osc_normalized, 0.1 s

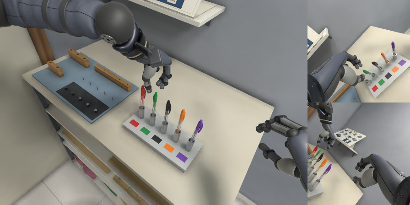R 537 -258 241, 55 49 -68, 50 46 73, 22, tips 15 28 125, 23 65 125, 7 66 126, -10 40 66, -21 39 60. L 546 36 203, 0 -1 -100, -97 24 0, 24, tips 15 -27 125, 24 -66 125, 7 -66 125, -10 -40 66, -22 -39 59. Base. Camera 214 -182 553, 58 38 -72, 61 -79 8

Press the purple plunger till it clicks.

[0.000, 0.000, 0.000, 0.000, 0.000, 0.000, 0.54, 0.000, 0.000, 0.000, 0.000, 0.000, 0.000, 0.000, 0.000, 0.000, 0.000, 0.000, 0.000, 0.000, 0.000, 0.000, 0.004, -0.010, 0.001, -0.002, 0.001, 0.033, 0.49, 0.000, 0.000, 0.000, 0.000, 0.000, 0.000, 0.000, 0.000, 0.000, 0.000, 0.000, 0.000, 0.000, 0.000, 0.000, 0.000, 0.000, 0.000]
